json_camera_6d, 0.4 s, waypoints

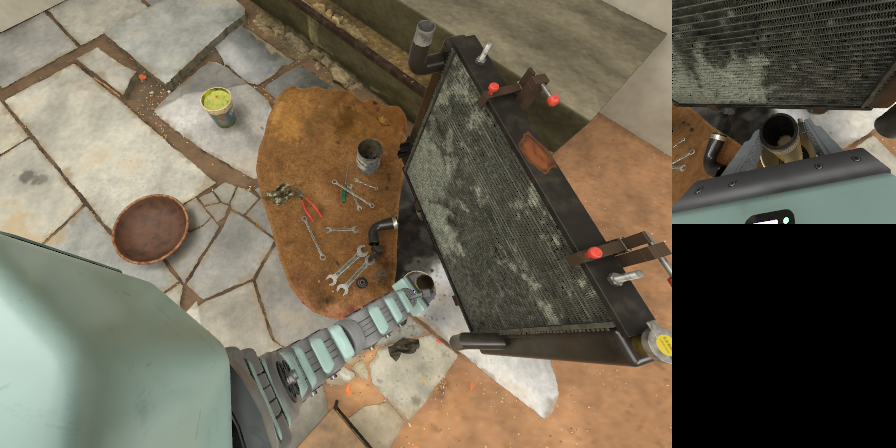R 304 211 1040, 60 -10 79, 54 79 -31, 69. Base. Camera 1322, 0 -36 -93
{"arm": {"position": [0.304, 0.211, 1.040], "rotation": [0.592, -0.609, -0.527, 0.536, 0.786, -0.307], "gripper": 0.069}, "base": [0.000, 0.000, 0.000]}

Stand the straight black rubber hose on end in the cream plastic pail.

{"arm": {"position": [0.302, 0.232, 1.093], "rotation": [0.601, -0.609, -0.517, 0.536, 0.787, -0.305], "gripper": 0.059}, "base": [0.000, 0.000, 0.000]}
